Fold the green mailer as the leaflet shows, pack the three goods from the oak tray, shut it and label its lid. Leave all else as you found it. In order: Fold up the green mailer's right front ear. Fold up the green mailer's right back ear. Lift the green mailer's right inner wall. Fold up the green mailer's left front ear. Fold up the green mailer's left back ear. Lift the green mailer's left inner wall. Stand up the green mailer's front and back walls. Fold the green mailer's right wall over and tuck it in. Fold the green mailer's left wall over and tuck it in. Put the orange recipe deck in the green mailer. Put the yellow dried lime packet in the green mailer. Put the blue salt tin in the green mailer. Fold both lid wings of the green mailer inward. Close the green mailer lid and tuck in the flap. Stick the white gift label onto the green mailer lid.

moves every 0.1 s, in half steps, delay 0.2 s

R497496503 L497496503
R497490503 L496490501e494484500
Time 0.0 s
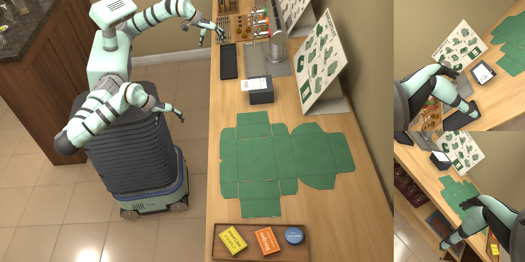C545 R431734497500600500600500506081t513490603i518589604m503590605e345709460 L480704578500600500400500493080t513510603i518411604m503410605e440687644

R496478501e499478498 L493476501e483454505
R493462501500500497500e497464497 L491458502500500497500e474432507
R494448502e500452494 L493446504e470424502
R494446502e505446493 L494446502e472432498
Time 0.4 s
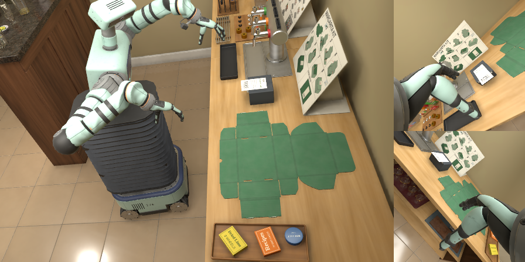C545 R430728497501600500600499506081t513490603i518589604m503590605e344705460 L479698578501600501400501493080t513510603i518411604m503410605e436678645

R497454503e506450492 L497454503e478446496
R501456502e505450493 L500458503e480450496
R501460502e503452495 L500462503e483454496
R498458501e503454495 L500458503e483454493
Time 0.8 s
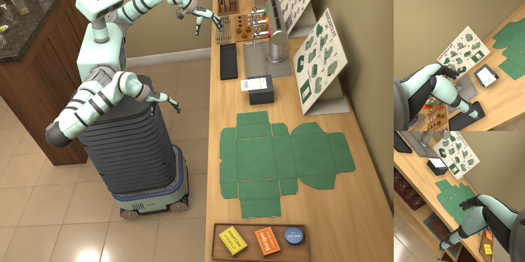C545 R430719497501600500600499507081t513490603i518589604m503590605e344693458 L479688578501600501400501493080t513510603i518411604m503410605e430663645

R497454503e506454495 L500458503e483454493
R498456501e506454495 L500460503e485454492
R500464503498500501500e507456496 L500466503498500501500e486460493
R500476503e507466496 L503480503e492472494
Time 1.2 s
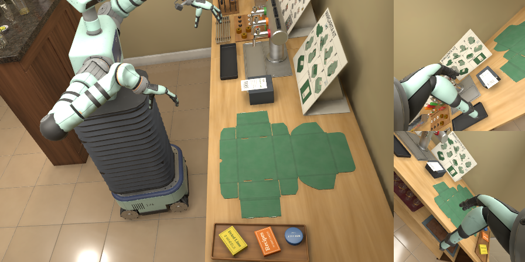C545 R430709497501600500600499506081t513490603i518589604m503590605e345683457 L479679578501600500400501493080t513510603i518411604m503410605e426653643

R503490503e507492496
Re507502499
R498498501
hold
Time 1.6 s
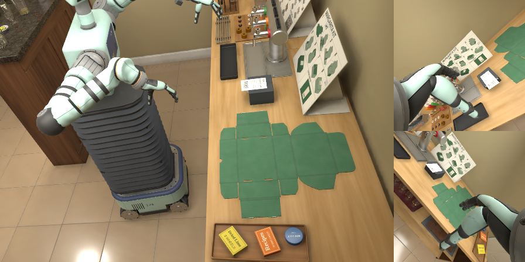C545 R431708497500600500600500506081t513490603i518589604m503590605e346679456 L480678578500600500400500493080t513510603i518411604m503410605e425649643

hold
hold
B502495499
B505487498
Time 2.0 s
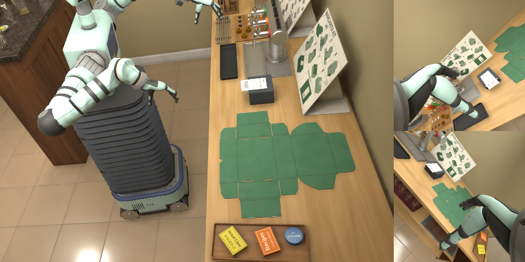C545 R431708497500600500600500506081t513490603i518589604m503590605e346680456 L480678578500600500400500493080t513510603i518411604m503410605e425649643

B508479497
B510471496
B513463495
B516457494
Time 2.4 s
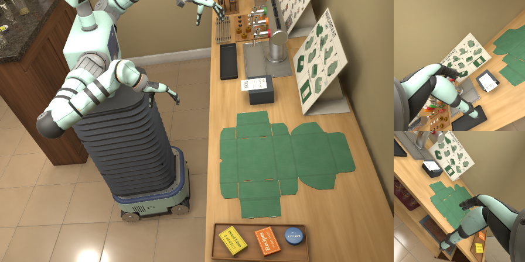C545 R433707488500600499600500505081t513490603i518589604m503590605e349680448 L484678569500600499400500494080t513510603i518411604m503410605e430649634

B518451493
B520446492
B522442492
B523438492
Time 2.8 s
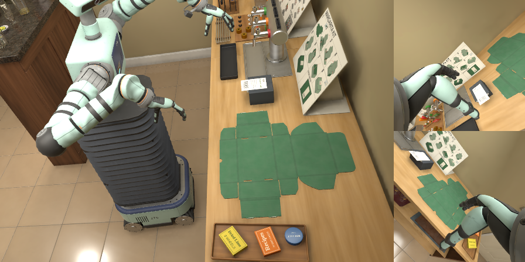C545 R440708465500600500600500503081t513490603i518589604m503590605e355680427 L492677545500600500400500496080t513510603i518411604m503410605e439649611

B523436491
B523436491
B523436491
B522438491
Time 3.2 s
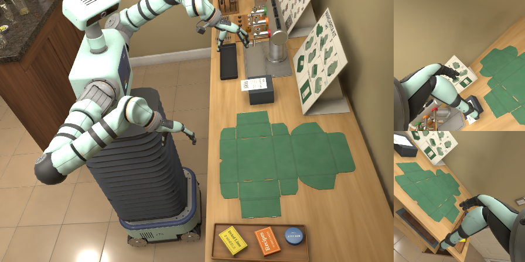C545 R450708431500600500600500500081t513490603i518589604m503590605e362680399 L504678508500600500400500499080t513510603i518411604m503410605e452649581

B522441491
B521444492
B519449493
B516454494
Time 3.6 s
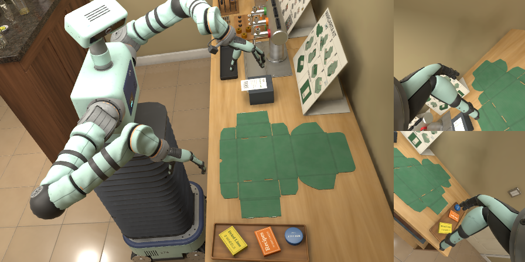C545 R457708403500600500600500498081t513490603i518589604m503590605e369680373 L513678479500600500400500502080t513510603i518411604m503410605e463649553

B514460495
B512468495
B509476496
B506483498
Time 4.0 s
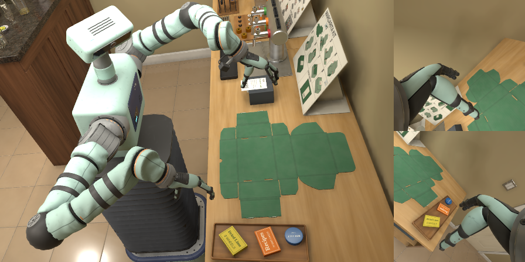C545 R461708384500600500600500496081t513490603i518589604m503590605e372680355 L518677460500600500400500504080t513510603i518411604m503410605e470649534

B503491499
hold
hold
hold
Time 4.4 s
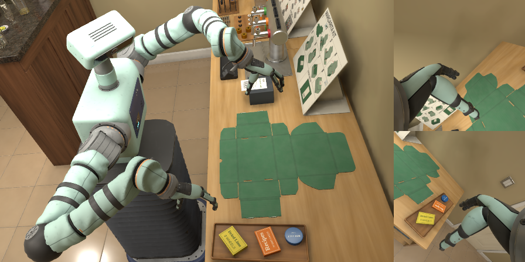C545 R461708381500600500600500496081t513490603i518589604m503590605e373680350 L519677457500600500400500504080t513510603i518411604m503410605e472649528

hold
hold
L499498498
Ri499500500m500493500
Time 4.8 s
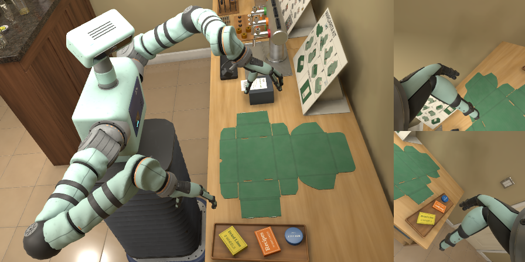C545 R461708381500600500600500496081t513490603i518589604m503590605e373680350 L519677457500600500400500504080t513510603i518411604m503410605e472649528

Ri497500500m500474495
Ri496500500m501456478
Ri496500500m502457461
Rm501475464
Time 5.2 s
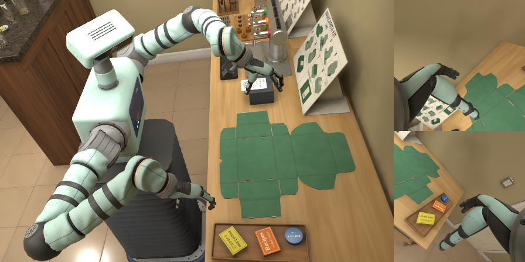C545 R461708382500600500600500496068t513490603i515589604m504552592e373680350 L519677457500600500400500504080t513510603i518411604m503410605e472649528

Rm500492480
Rm500499493
Rm500500498
hold
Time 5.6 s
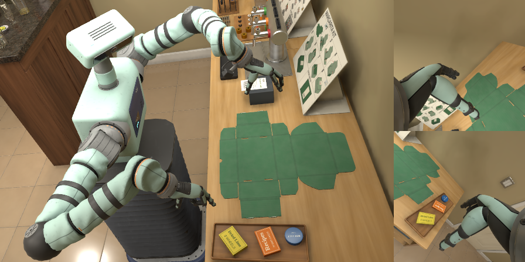C545 R461708381500600500600500496061t513489603i513589604m505537563e373680350 L519677457500600500400500504080t513510603i518411604m503410605e472649528

Re506512498
Re510522496
R500500506500498500500t500503501i500493502e509524495 L497502503500502500500t500498501i500502501m500503500
R504516520502488499500t500508501i500488495e510520496 L496522511500512500500t500495501i500505501m500505500
R512530538503476497500t500510498i500485490 L494546521500522500500t500496501m500505500
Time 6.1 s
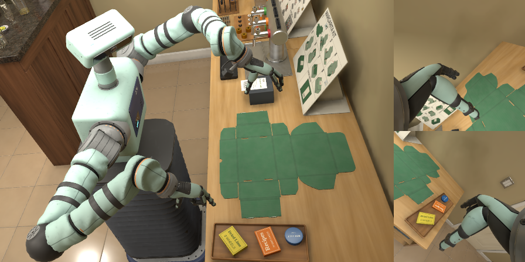C545 R462708382500600500600500496059t513490603i513587604m505537563e375684350 L519678457500600500400500505080t513510603i518411604m503411605e472649528

R517540549502468496500t500512492i500488486 L493562528500530500500t500497501i500502500m500501500
R519546555502466496500t500511487i500495492 L492570531500534500500t500490501i500505501m500503500
R519550555503464495500t500510488i500497496 L491574532500534500500t500498500i500501500m500502500
R519550552503462495500t500504500i501495498m500500499 L491574529498534501500t500494501i500505501m500503500
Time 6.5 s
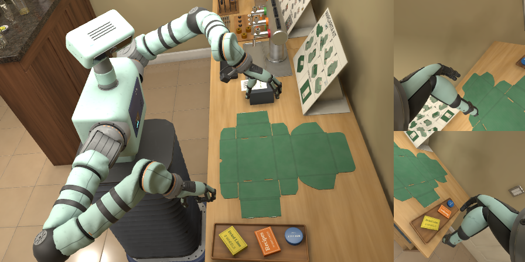C545 R465717391502600502598498518036t513505598i513569592m505537563e379685349 L518691462500600500403500526075t513504605i518417605m503415605e477659540

R521550554505464496500t499498500i500499499 L490574528498536501500t500504499i500499499m500501500
R521550554505464496500t500502499i500498500 L491574529500536500500
R519548555505462493500t500510495i501492498m500500498e554472498 L492574531500534500500
R519548555505464493500t500499498i500501500m500500501e564474500 L491574529501534502500i500499500
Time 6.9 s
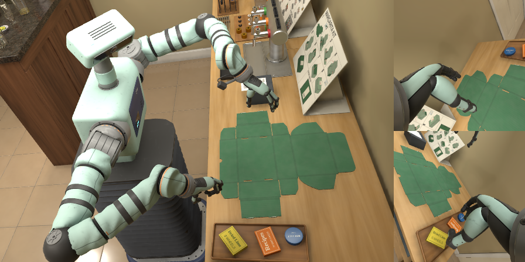C545 R470728402504600505591495542031t513508594i513567591m505537562e388682348 L517706467500600500412501548070t513502605i518419606m504418605e479674553

R521548551505466496500t500499499i500501500m500500501e568516499 L491572529501534502500
R521546548505466496500t500497499i499505501 L493572528500534500500
R519548552503464495500t500500499 L493574528500534500500
R518550554503464495500 L490574528500534500500
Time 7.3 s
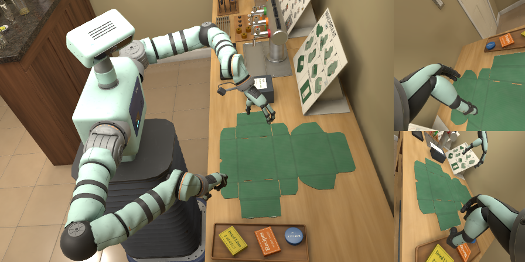C545 R475741415506599510574489567028t513511591i513566591m505537562e401687348 L515726474500600500430500572074t513504604i518417605m504418605e478688562

R519550555502464496500 L491574529498534501500
R520550557502464496500 L492574531500536500500
R520550557505464496500 L492574531500536500500
R519552552505464496500 L491574529500534500500
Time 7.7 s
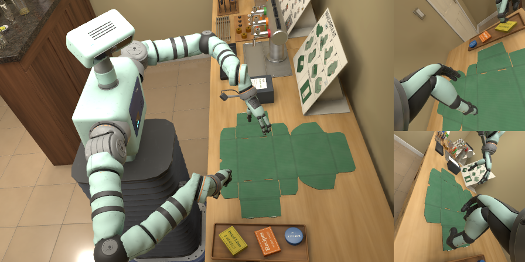C545 R480753427506599513551486585029t513511591i513567591m505537562e413709352 L514743480500600500452500588074t513504604i518418605m504418605e474700568

R514560541502472496500 L491576526500532500500
R508568527502482496500 L491578524500530500500
R502566514500490497500 L495576515500520500500
R498558504 L497572508502510499500
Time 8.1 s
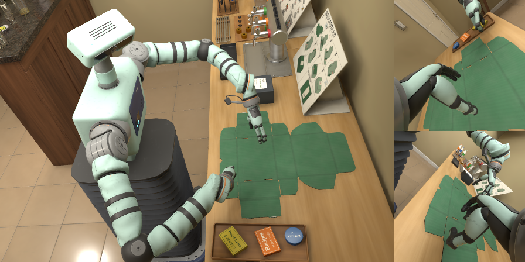C545 R484767436505598517531482593029t513511591i513567591m505537562e420723360 L512761486500600500475500597074t513504604i518418605m504418605e469711570

R498534501 L497560503
L498546501
L498534501
L498524501
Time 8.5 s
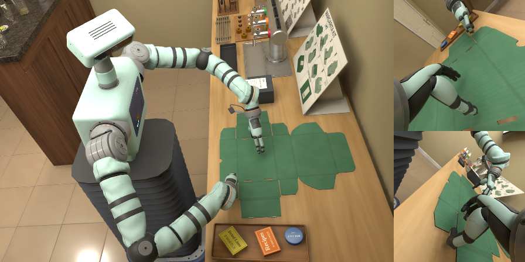C545 R484776436505598517530483594029t513511591i513567591m505537562e420727363 L512775486500600500479500598074t513504604i518418605m504418605e467719568

L496512501
Lm500499501
R500498500 L498508501501500502500
hold
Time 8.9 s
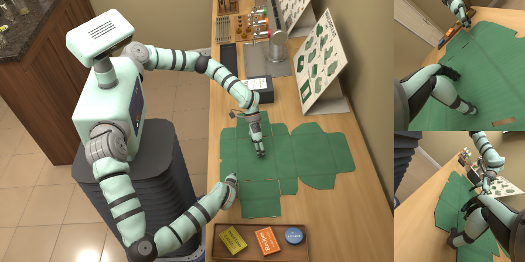C545 R484775437505598516530483594029t513511591i513567591m505537562e420727363 L512777486501600499479501598074t513504604i518417605m503418604e466721567

Lt500499500
L497508503m501498501
Lm501498502
Lt500498501
R498494501 Lm501498502
hold
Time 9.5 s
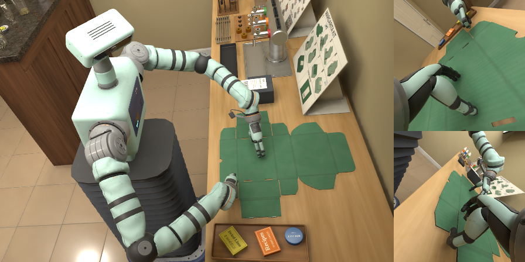C545 R484775436505598516530483594029t513511591i513567591m505537562e420727363 L512777486501600499479502598074t513505604i518417605m503418605e466721567

Lm501497501
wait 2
R500502497 L498512501
R501506492 L498516501
R500514494
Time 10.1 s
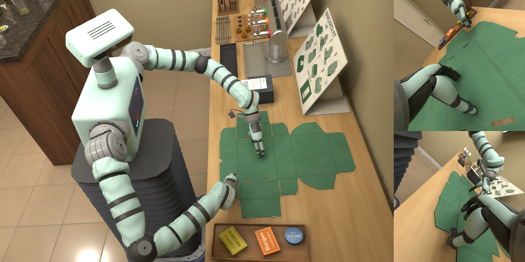C545 R484776436505598516530483594029t513511591i513567591m505537562e419727363 L512777486501600498479502598074t513504605i518417605m504418605e466721567

R500522500 L497516503t499498500m500496501
R500520503
R501514504
R501506507 Lt499498500
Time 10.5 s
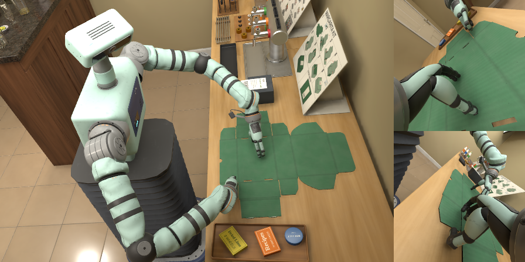C545 R484780436505598517530483594029t513511591i513567591m505537562e419729364 L512777486501600499479502598074t513505604i518417605m504418605e466721567

R501502510 Lm500495502
R502502511
R501500510
R499494508 Lm501495501
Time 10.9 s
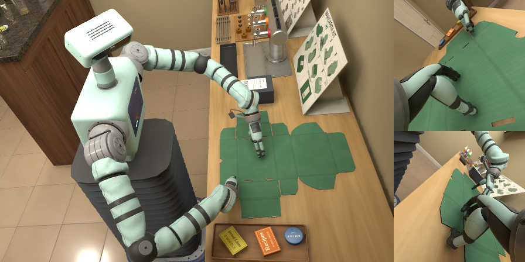C545 R484780437505599516530483594029t513511590i513567591m505537562e420730365 L512777486501600498479502598074t513504604i518417605m503418605e466721567

R501484507 Lt500497500
R501472507 Lm501494501
R499466511t501503499
R500464516
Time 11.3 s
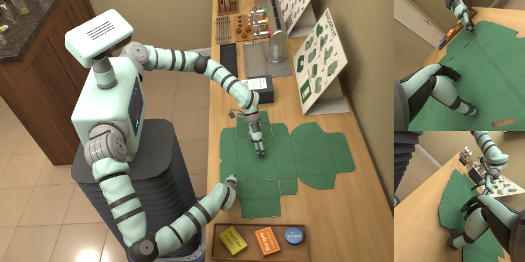C545 R484776438505599516530483594030t512509591i513567591m505537562e420729364 L512777486501600498479502598074t513505604i518418605m504418605e466721567

R502462520 Lt499496501m500494501
R502464527t502504498
R502466533e518502508 Lm500493501
R500472537t501504499
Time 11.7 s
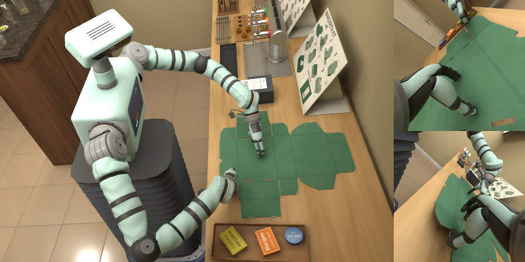C545 R484769441505599516530483594030t513510591i513567591m505537562e423726364 L512777486501600498479502598074t513505604i518417605m503418605e466721567

R503480540
R504488541 Lt500496501
R503494540
R502506536t501499500
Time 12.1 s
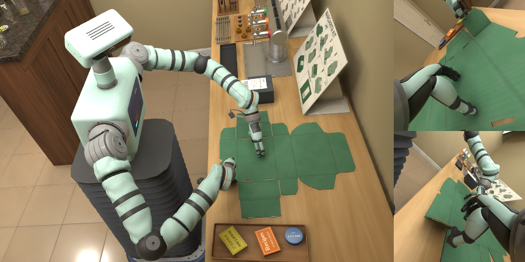C545 R484764448505599516530483594026t514514590i513567591m505537562e428726366 L512777487501600498479502598074t512504604i518418605m503418605e466721567

R502516530 Lt500497501
R502510527t500498500
R501504528t499498500 Lm500493500
R501510534
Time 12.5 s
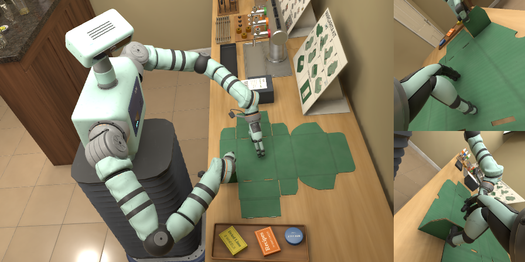C545 R485766456505599516530483594027t514513590i513567591m505537562e431729370 L512777487501600498479502598073t513504605i518418605m504417605e466721567

R502518538t499498500
R503530540
R505540539t500499500
R502540530 Lt499498500
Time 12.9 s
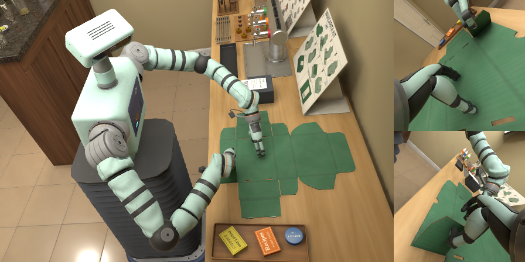C545 R485771465505599516530483594029t513511590i513567591m505537562e434734376 L512777487501600499479501598073t513503605i518417605m504417605e466721567

R500536521
R499524511
R501510504
hold
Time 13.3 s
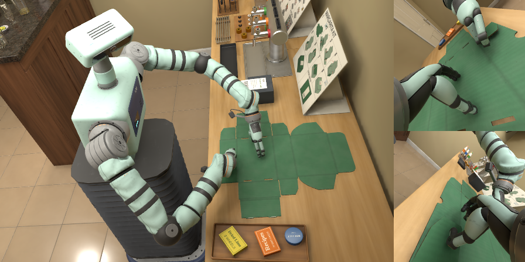C545 R485777469505599516530483594029t513511590i513567591m505537562e434739381 L512777487501600499479501598073t513503605i518417605m504417605e466721567

Lt500499500
hold
hold
R501486492
R500464479
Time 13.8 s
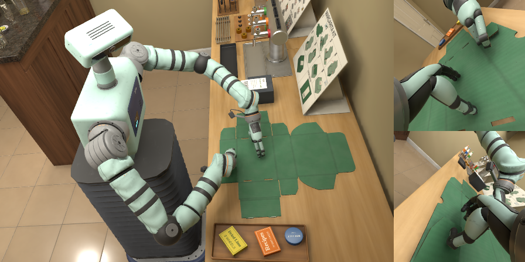C545 R485777468505599516530483594029t513511590i513567591m505537562e434739382 L512777487501600499479501598074t512504604i518418605m503417605e466721567

R499452466e495476470 Lm500493501
R497452457
R498460452
R500466452
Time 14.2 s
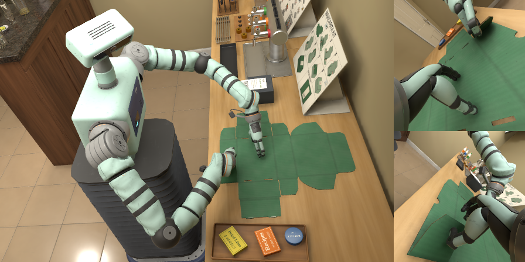C545 R485768461506599516530483594029t513511590i513567591m505537562e433733375 L512777487501600499479502598074t513504604i518417605m504417605e466721567

R510460460
R528452468
R560466469
R587488466
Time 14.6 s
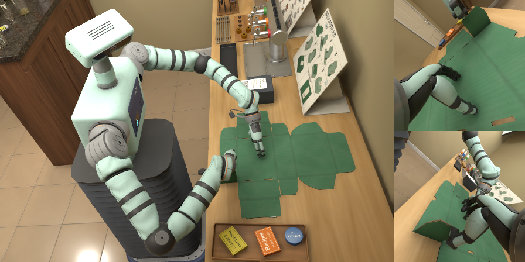C545 R488760453506598516530483594029t513511590i513567591m505537562e433725369 L512777487501600499479502598074t513504604i518417605m503417605e466721567

R599498464
R600500463
R599504461
R599508458
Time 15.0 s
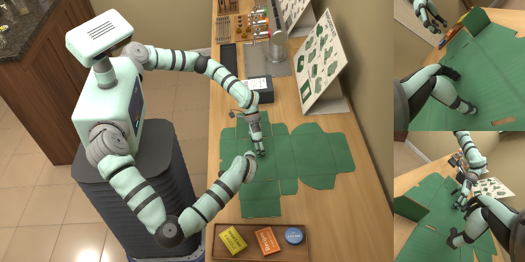C545 R511759444505598517530483594029t513511590i513567591m505537562e442722373 L512777487501600498479502598074t513504604i518417605m504417605e466721567

R598514457 Lt499499501
R593522458
R570540468
R545556479499502498500
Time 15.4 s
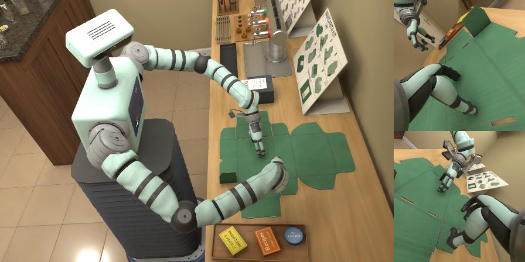C545 R529761436505598517530482594029t513511590i513567591m505537562e454720385 L512777486501600499479502598073t513504605i518418605m504418605e466721567

R523564490 Lt499501500m500496501
R506560498 Lt500496501i500504501m500501501
R500536500 Lt500490501i500508501m500504500
Lt500485502i500510501m500505500
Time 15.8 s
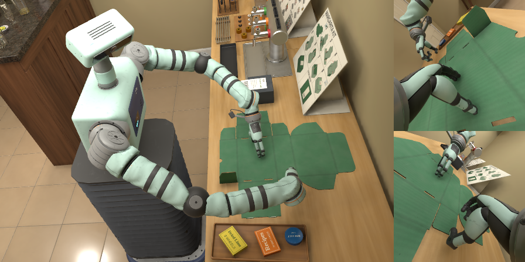C545 R536774433505598518530482594029t513511590i513567591m505537562e459722395 L512777486501600498479502598073t513504605i518418605m504418605e466721567

Lt500486502
Lt500487502i500506501m500504501
Lt500491501i500503501m500502501
Lt500494501i500502501
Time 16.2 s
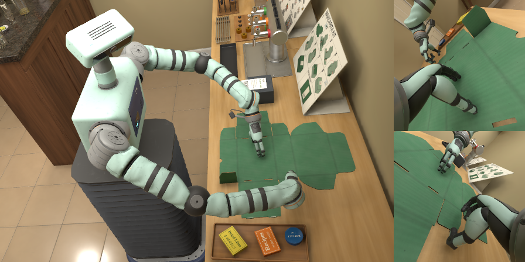C545 R536776433505598517530482594029t513511590i513567591m505537562e459723395 L512777486501600499479501598069t512502606i517421606m503419605e466721567

R498506501 L497514503t500495500
R498516501 L497510503t500494501
R500520503 L497506503t500492501i500504500
R501516507 L497502503i500503500
R499508511 L497500503
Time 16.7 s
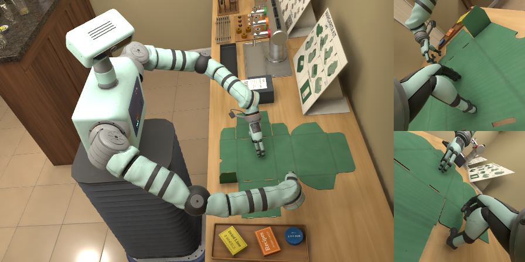C545 R536779433505598517530482594029t513511590i513567591m505537562e459724397 L512777486500600499479501598069t512501606i517421606m503418605e466721567

R496502514 L497500505t500495500
R498502515 L498500510t501498500i501500500m500502500
R499502517 L499502514t501501500i500498500m500501500
R497502518t501501500 L500502516t500502500i500497500m500499500
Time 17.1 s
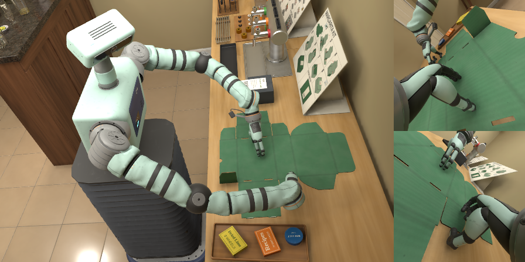C545 R536780435505598516530483594029t512511590i513567591m505537562e459724398 L512777487500600500479500598063t512497606i517423606m503419605e466720568

R497502518 L500502516t500503499
L499506511t500504499i500498499
L500514506
R497502503t502501500 L498518504i500498499
